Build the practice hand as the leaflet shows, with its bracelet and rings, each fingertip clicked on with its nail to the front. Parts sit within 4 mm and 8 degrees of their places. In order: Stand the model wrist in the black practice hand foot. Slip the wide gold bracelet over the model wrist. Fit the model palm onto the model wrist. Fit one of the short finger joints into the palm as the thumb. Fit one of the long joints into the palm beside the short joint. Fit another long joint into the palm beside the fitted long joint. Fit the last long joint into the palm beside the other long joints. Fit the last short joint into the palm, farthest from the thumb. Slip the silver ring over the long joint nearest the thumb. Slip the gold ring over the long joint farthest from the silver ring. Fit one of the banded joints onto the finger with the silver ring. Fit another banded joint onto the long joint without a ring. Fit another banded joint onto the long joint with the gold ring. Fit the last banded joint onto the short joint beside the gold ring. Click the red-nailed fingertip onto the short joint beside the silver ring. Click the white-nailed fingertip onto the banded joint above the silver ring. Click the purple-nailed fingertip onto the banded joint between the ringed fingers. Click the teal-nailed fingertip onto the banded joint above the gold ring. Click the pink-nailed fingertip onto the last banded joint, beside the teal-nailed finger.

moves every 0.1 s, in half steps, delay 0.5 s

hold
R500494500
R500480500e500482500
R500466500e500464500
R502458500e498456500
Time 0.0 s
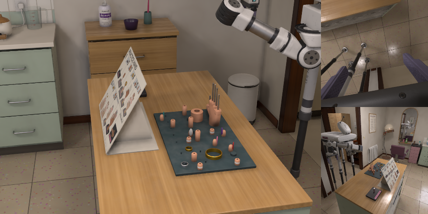C525 R604634763500600500481500598110e569601684

R500466500e498464500
R500480500e500478500
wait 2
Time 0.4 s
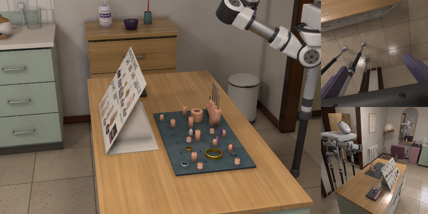C525 R604631763500600500481500598110e569600684

hold
hold
B500499500
B502495502
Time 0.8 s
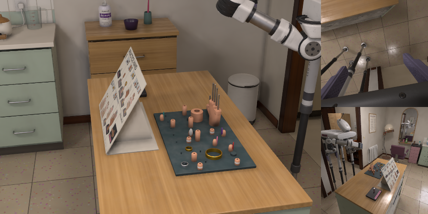C525 R604625763500600500481500598110e569593684

B504488506
B507481510
B510474513
B512468516
B513463519
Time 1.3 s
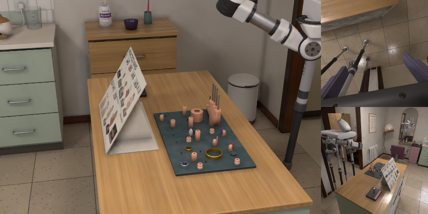C525 R604625763500600500481500598110e569593684

B514460520
B515459520
B516459520
B515461520
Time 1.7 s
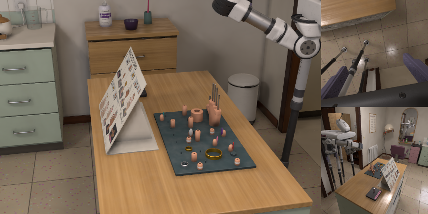C525 R597625768500600501478499598110e565593687

B513464519
B511468516
B510473513
B507480510
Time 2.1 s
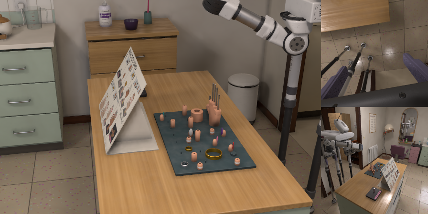C525 R583625777500600500473500596110e556593694

B504488506
hold
hold
hold
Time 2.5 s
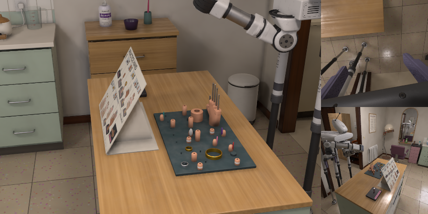C525 R570625784500600500468500595110e548593700

hold
hold
hold
hold
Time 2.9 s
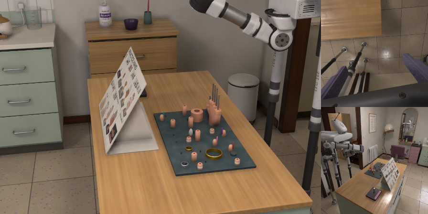C525 R567625786500600500466500594110e544593702

R490500490500508500500
R478500480500518498500
R459498459500534496500
R439498439500548494500e485538442
R420498420500562492500e500518416
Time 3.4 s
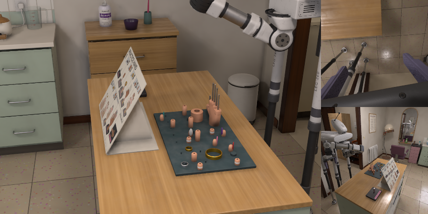C525 R567625785500600500467500594110e544593702

R410498410500572492500e514498406
R406496404498576492500e520490412
R406496402496578492500e522488426
R404496402494578492500e525482439
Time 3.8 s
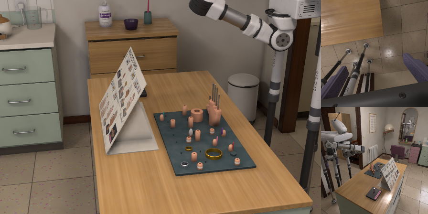C525 R561625779502600500483500599110e542598694

R404496402494578492500e527478449
R402496402494578494500e521484462
R402496402492578496500e521484468
R400498404492578496500e523478476
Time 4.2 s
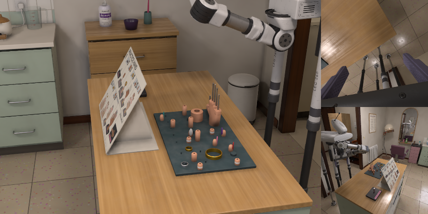C525 R545624763507600499527499596110e544598680

R400496402490578498500e522474480
R398496402490578500500e516484482
R398494404490578502500e508498484
R396496404490578502500e504508484
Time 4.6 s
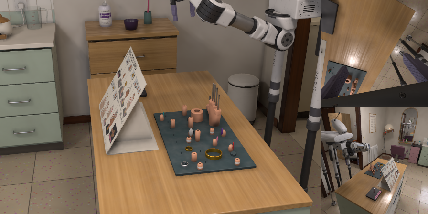C525 R525623743510599491574499568110e549595668

R396496406490578502500e502510484
R396496406492578504500e502510482
R396496406492578506500e502512482
R394496408492578508500e502514484
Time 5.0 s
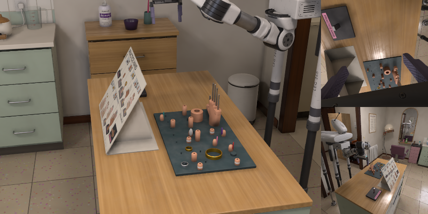C525 R504623722504598481598499518110e553592664

R396496410492576508500e500516488
R406496420494570508500e498516490
R419496432496560508500e494516496
R441496455496542508500e492514500
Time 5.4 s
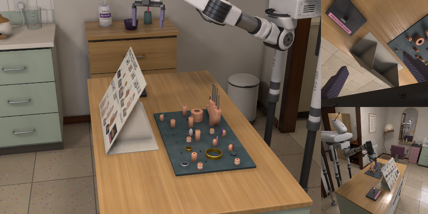C525 R483622702492597476593499464110e553594660

R465500475498524506500e492514502
R482498492498512504500e496510502
R492500496500506502500e498504500
R496500500
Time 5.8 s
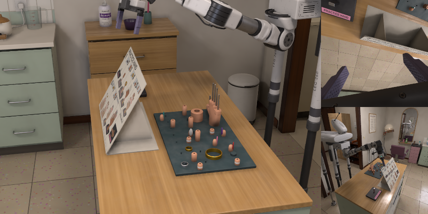C525 R463621683476595481562499422110e553597658

hold
hold
R512504498500502498460
R526508491502502494460
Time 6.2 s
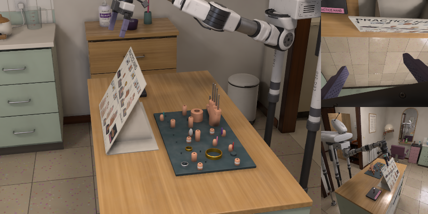C525 R455621676470594485544500410110e552600658

R552516481506504486460
R577524474510506480500
R601534464513510474500
R617538458513512470500e556520421
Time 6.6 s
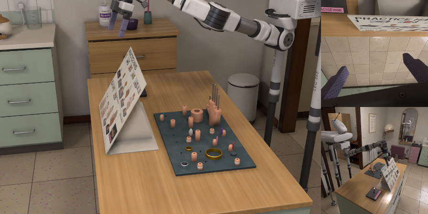C525 R454621676469594485543500410110e552600658

R625542457511512466464e568504425
R623548459511512468500e580492430
R613562460506510480500e588500428
R603576460504508490500e590522428
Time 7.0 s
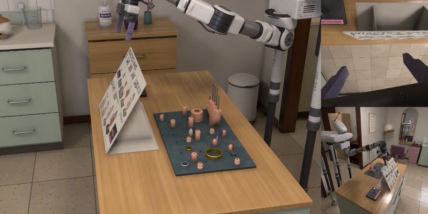C525 R464624673476597490541500409110e556602650

R599584462502508496500e592542430
R595588464502510498500e591548438
R595586464500510498500e593548446
R593586462500510498500e593550454
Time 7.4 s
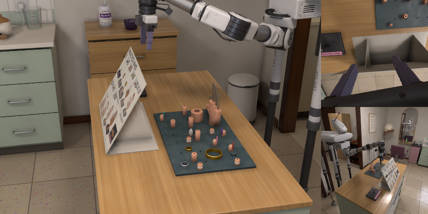C525 R491634663498600499532500405070e575604630

R593586464500508498500e597552460
R589586466500508500500e599552468
R579578470500508500500e588548478
R563568475502506498500e568538487
